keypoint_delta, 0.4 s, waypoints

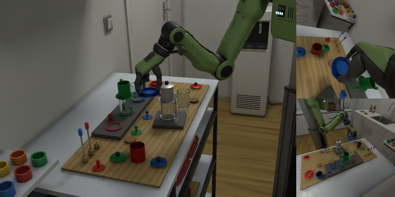R -32 497 1140, -3 99 10, -95 0 -33, 40, tips 15 8 125, 15 82 125, 6 45 65, -10 42 58. Base. Camera 709, -3 42 91, 100 6 0

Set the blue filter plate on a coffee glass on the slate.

R469507544492501487517501514t500508500i501492499m500500500r500499501 B500500500
